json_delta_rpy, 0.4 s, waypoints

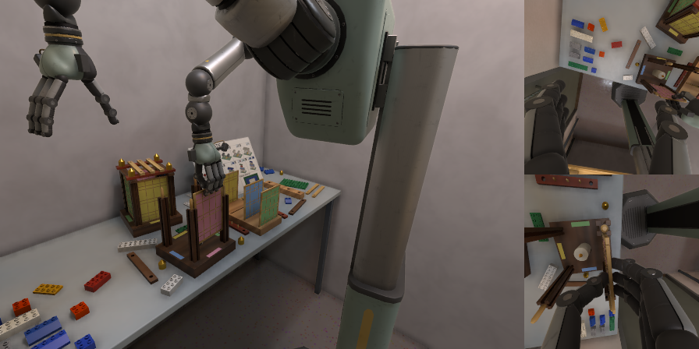R 396 26 267, -14 1 -99, -98 13 14, 0, tips 0 -11 145, 23 6 146, 0 7 146, -23 6 146. L 503 313 497, 1 0 -100, 0 -100 0, 126, tips 0 76 145, 23 -74 147, 0 -74 147, -23 -74 147. Base. Camera -96 644 604, 42 -84 -34, -89 -46 4

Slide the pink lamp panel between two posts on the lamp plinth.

{"right": {"position": {"x": -0.8, "y": 0.3, "z": -45.2}, "rotation": {"roll": 0.0, "pitch": -0.1, "yaw": 0.0}, "thumb": {"thumb_x": 0.0, "thumb_y": 11.1, "thumb_z": -5.0}, "index": {"index_x": 0.0, "index_y": -9.7, "index_z": -4.7}, "middle": {"middle_x": 0.0, "middle_y": -3.8, "middle_z": -1.4}, "ring": {"ring_x": 0.0, "ring_y": -7.6, "ring_z": -3.6}}, "left": {"position": {"x": 0.0, "y": 0.1, "z": -0.1}}, "base": {"forward": -0.1, "left": -0.1, "turn_left": 0.0}}
